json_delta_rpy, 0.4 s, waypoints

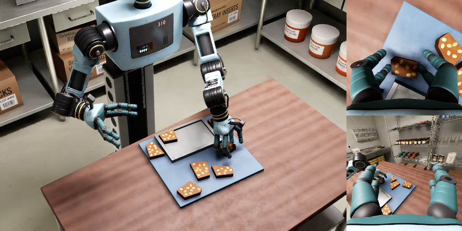R 439 -308 268, 81 58 -7, 58 -81 -10, 112, tips 19 -66 131, 19 66 131, -19 66 131, -19 -66 131. L 553 63 42, 37 15 -92, 37 -93 0, 72, tips 19 45 131, 19 -44 131, -19 -36 131, -19 37 131. Base. Camera 1332 -731 1236, -60 41 -69, 56 83 1

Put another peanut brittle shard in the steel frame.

{"right": {"rotation": {"roll": -0.1, "pitch": 0.0, "yaw": 0.0}}, "left": {"position": {"x": -7.8, "y": -6.6, "z": 41.7}, "rotation": {"roll": 0.0, "pitch": 0.0, "yaw": -5.8}, "thumb": {"thumb_x": 0.0, "thumb_y": 0.2, "thumb_z": 0.0}, "index": {"index_x": 0.0, "index_y": -0.3, "index_z": 0.0}, "middle": {"middle_x": 0.0, "middle_y": 8.2, "middle_z": -0.9}, "ring": {"ring_x": 0.0, "ring_y": -7.7, "ring_z": -0.3}}, "base": {"forward": -0.1, "left": -0.1, "turn_left": 0.0}}
